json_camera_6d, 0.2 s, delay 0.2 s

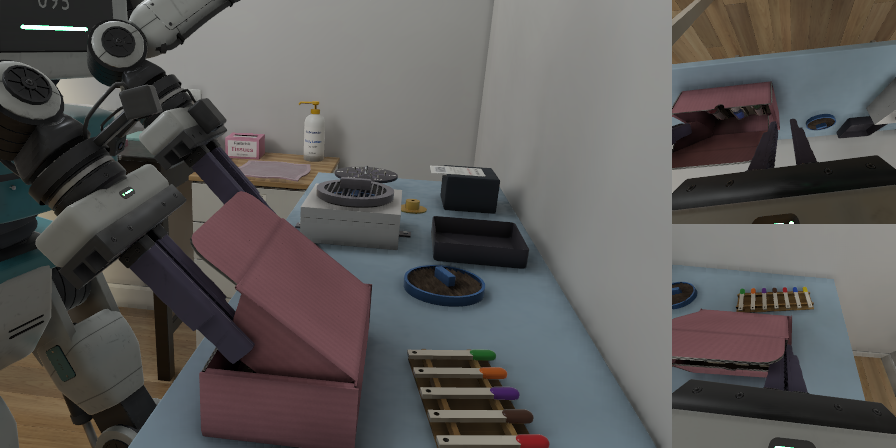R -85 100 498, 66 73 16, -16 34 -92, 2. L -85 0 703, 64 75 15, 9 -27 96, 24. Base. Camera 344, 5 -95 -31
{"right": {"position": [-0.085, 0.100, 0.498], "rotation": [0.732, -0.586, -0.347, -0.162, 0.345, -0.924], "gripper": 0.002}, "left": {"position": [-0.085, 0.000, 0.703], "rotation": [-0.763, 0.601, 0.238, 0.087, -0.270, 0.959], "gripper": 0.024}, "base": [0.000, 0.000, 0.000]}

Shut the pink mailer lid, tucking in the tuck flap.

{"right": {"position": [-0.085, 0.102, 0.498], "rotation": [0.739, -0.578, -0.346, -0.167, 0.341, -0.925], "gripper": 0.004}, "left": {"position": [-0.061, -0.056, 0.696], "rotation": [-0.777, 0.323, 0.540, 0.421, -0.371, 0.828], "gripper": 0.024}, "base": [0.000, 0.000, 0.000]}
